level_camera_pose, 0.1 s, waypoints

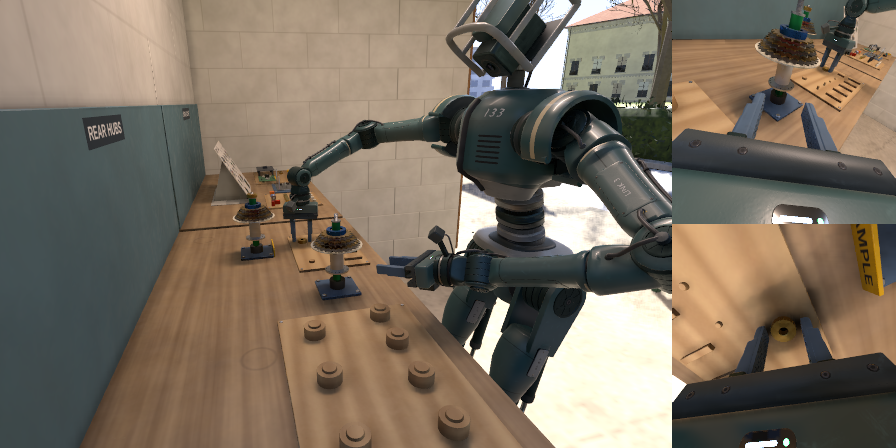R -123 438 1243, 0 100 0, -100 0 3, 42. L 112 359 822, -79 16 59, 60 0 80, 48. Base. Camera 453, -1 30 95, 100 2 0
R469609561500600500400500503042 L528590456421516559560500580048 B500500500

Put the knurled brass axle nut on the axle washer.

R469610561500600499400500504042 L528590456421516558559500581048
